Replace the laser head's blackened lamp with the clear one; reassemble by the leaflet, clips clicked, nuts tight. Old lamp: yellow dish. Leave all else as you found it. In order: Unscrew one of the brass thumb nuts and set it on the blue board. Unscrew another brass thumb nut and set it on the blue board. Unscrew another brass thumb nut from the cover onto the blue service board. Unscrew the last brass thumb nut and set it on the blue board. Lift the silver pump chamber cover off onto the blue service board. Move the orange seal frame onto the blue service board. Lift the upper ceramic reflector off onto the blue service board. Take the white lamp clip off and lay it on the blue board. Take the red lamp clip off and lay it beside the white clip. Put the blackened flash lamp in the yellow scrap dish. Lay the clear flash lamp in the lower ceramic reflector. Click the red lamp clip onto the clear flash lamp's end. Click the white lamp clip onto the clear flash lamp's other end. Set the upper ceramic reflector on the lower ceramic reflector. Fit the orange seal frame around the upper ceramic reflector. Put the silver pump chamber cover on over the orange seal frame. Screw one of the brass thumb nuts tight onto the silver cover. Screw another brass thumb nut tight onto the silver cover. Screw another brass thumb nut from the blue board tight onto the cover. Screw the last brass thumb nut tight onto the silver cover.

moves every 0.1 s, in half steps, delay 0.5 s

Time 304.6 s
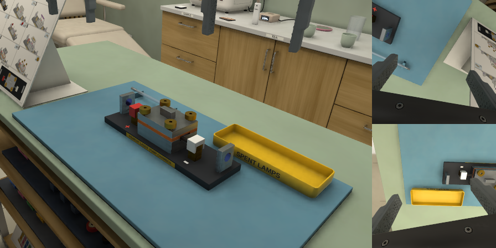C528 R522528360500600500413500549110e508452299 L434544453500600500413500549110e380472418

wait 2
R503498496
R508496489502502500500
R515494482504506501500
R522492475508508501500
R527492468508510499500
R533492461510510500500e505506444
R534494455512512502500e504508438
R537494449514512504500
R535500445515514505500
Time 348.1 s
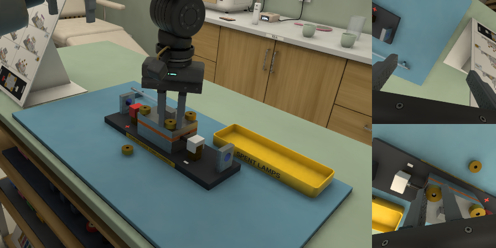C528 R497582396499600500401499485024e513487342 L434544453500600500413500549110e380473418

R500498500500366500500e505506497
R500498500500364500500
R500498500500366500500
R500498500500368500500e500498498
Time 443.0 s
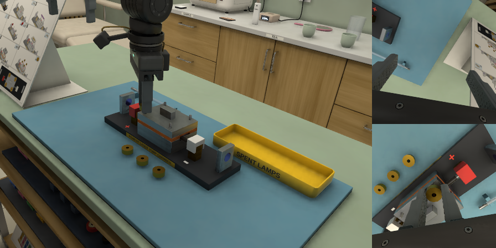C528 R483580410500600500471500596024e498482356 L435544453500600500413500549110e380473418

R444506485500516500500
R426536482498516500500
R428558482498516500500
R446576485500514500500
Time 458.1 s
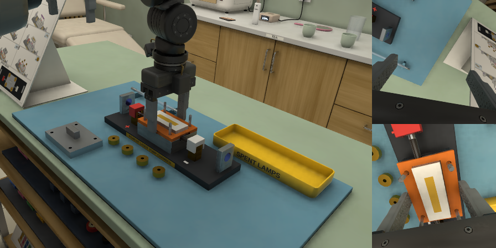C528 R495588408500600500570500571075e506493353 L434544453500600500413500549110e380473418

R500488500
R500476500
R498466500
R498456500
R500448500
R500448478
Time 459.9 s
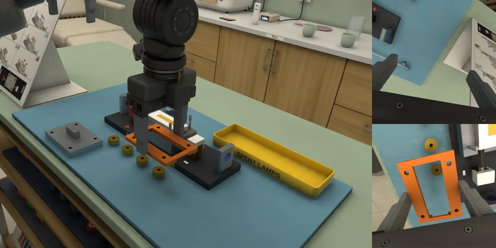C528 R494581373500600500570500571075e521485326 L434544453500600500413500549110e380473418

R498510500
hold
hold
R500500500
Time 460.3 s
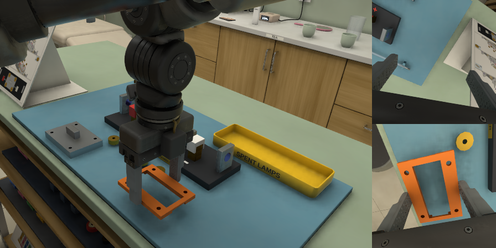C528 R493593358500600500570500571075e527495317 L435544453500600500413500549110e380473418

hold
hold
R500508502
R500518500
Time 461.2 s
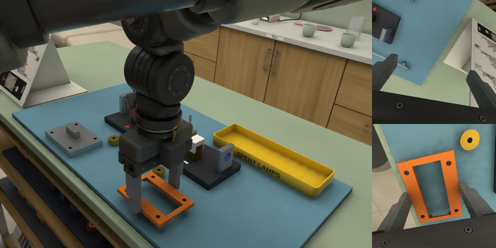C528 R493596358500600500570500571075e527498318 L434544453500600500413500549110e380473418

hold
hold
hold
R500500500500500500510
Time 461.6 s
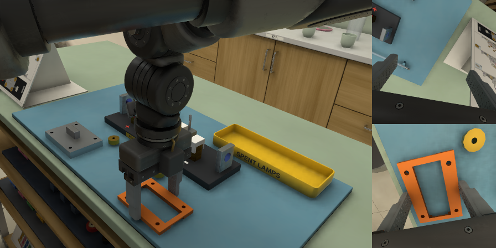C528 R493599358500600500570500571075e528500318 L435544453500600500413500549110e380473418

R500500500500500500509
hold
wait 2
R500494500
R500486500
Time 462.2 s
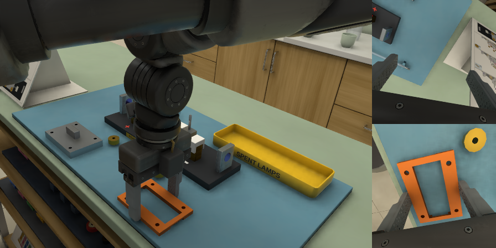C528 R493599358500600500570500571075e528502318 L434544453500600500413500549110e381473418

R500478500
R500472502
R499456518
R502440541
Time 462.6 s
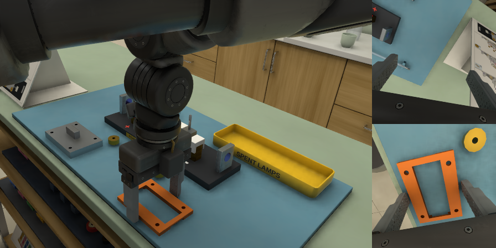C528 R493600358500600500570500571084e528502318 L435544453500600500413500549110e381473418

R501436567
R503442584
R503452596
R506460600e463468569
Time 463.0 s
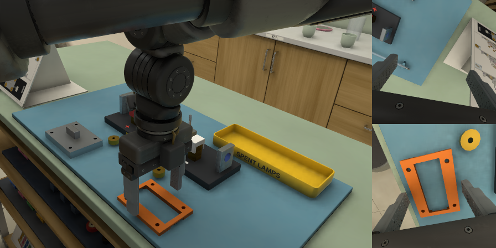C528 R493594359500600500570500571084e528498317 L435544453500600500413500549110e381473418

R506466602
R506472602
R504480604
R504490602
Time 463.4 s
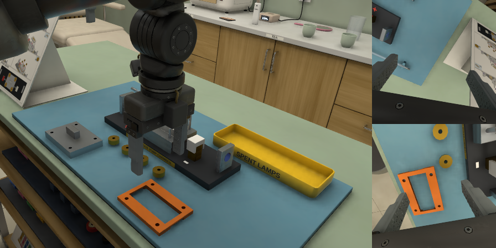C528 R493582374500600500570500571084e523491325 L434544453500600500413500549110e381473418

R505510592
R504528574
R503532543
R502524514
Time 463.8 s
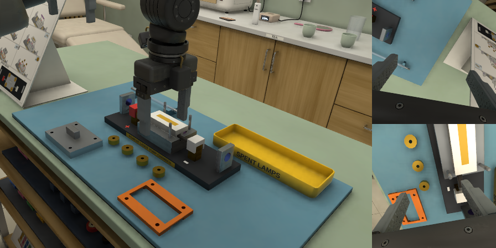C528 R494577393500600499570501571084e514487340 L434544453500600500413500549110e380473418

R502514500
R500508498
hold
hold
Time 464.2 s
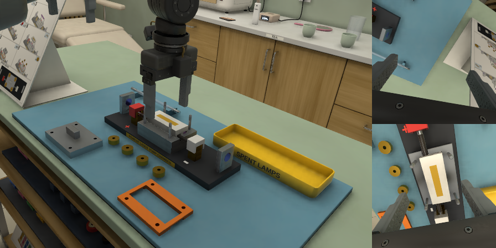C528 R495579408500600499570501571084e507490350 L434544453500600500413500549110e380473418

hold
R500500498
hold
R500506498500500500466
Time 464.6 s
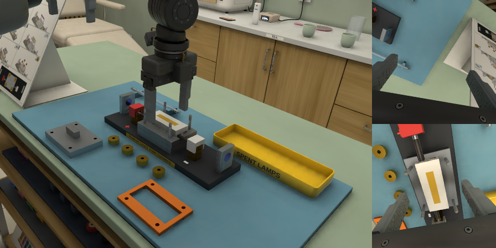C528 R495582408500600500570500571084e507492352 L435544452500600500413500549110e380473418

R500516500
R500524500
R500524500
R500520500
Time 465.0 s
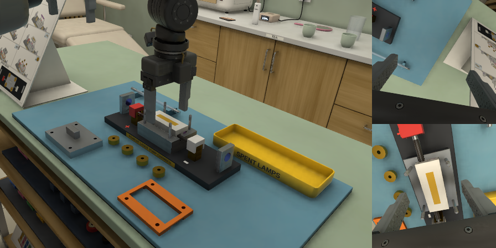C528 R495582409500600500570500571084e507492352 L434544453500600500413500549110e380473418

R498514500
hold
R500502500
hold
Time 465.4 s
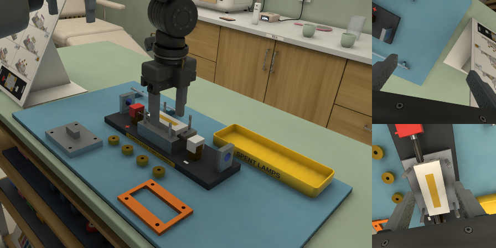C528 R495585409500600500570500571055e507494352 L434544453500600500413500549110e380473418

hold
R500500500502500500480
hold
R498498500500500500500
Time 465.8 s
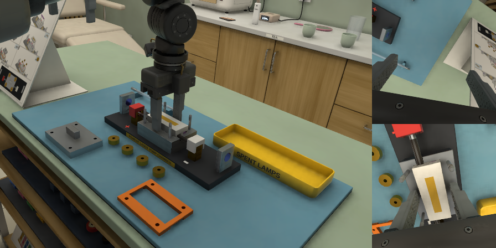C528 R495588408500600500570500571050e507496353 L434544453500600500413500549110e380473418

hold
hold
hold
R500500498500500500490
hold
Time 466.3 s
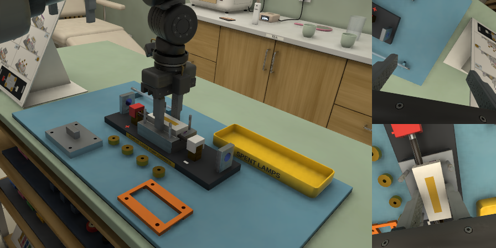C528 R495588408500600501570500571037e508496352 L434544453500600500413500549110e380473418

R500494498
R500486500
R500474502
R498466500
R498454500
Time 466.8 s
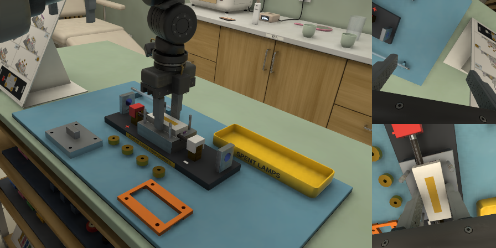C528 R495588408500600500570500571037e507496352 L434544453500600500413500549110e380473418

R500446498
R484452483
R455474454e512476474
R428500430e522488467
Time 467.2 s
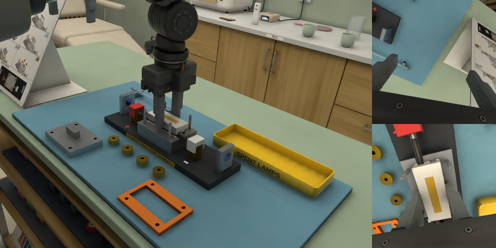C528 R495585409500600500570500571037e507493352 L435544453500600500413500549110e380473418

R420522418e521500473
R418538418
R420550420
R425558427
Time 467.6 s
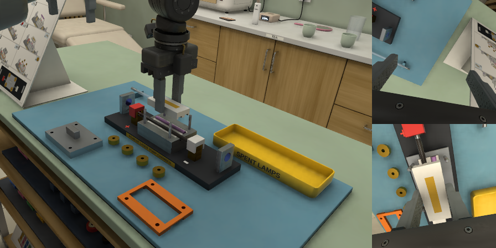C528 R494577408500600500570500571037e507489350 L435544453500600500413500549110e380473418

R437566437
R456558456
R477540478
R493520495
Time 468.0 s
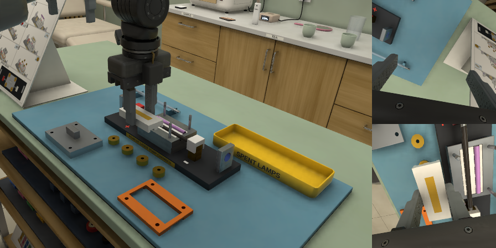C528 R480580393501600500570499571037e511488345 L434544452500600500413500549110e380473418

R500510500
R500504500
hold
hold
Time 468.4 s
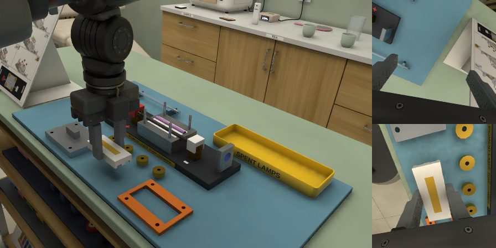C528 R468593380500600500570500571037e512498348 L434544453500600500413500549110e380473418

R500508500
R500518498
R500522498
R500518498
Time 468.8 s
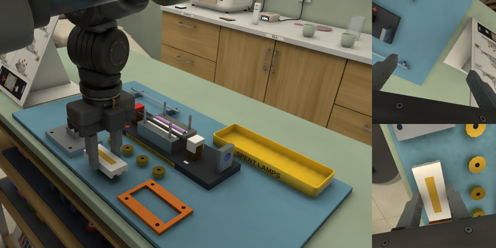C528 R467595380500600500570500571037e512499348 L435544453500600500413500549110e380473418

R500512500
R500508500
hold
hold
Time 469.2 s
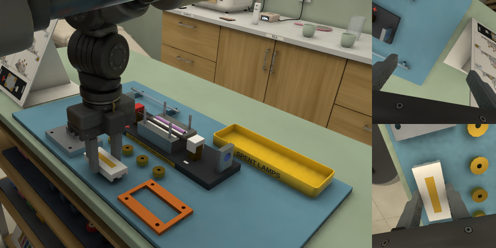C528 R467597380500600500570500571037e512500349 L434544453500600500413500549110e380473418

hold
R500500500500500500510
R500500500500500500507
hold
